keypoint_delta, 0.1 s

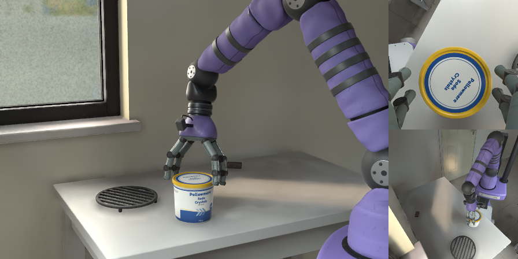R 5 398 1231, -7 97 -25, -86 7 51, 117, tips 18 -67 146, 18 66 147, -18 67 147, -18 -66 147. Camera 501, 0 22 98, 100 -1 0

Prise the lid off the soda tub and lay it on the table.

R495496482510512523509503540t500499500i500501500m500500500r500500500
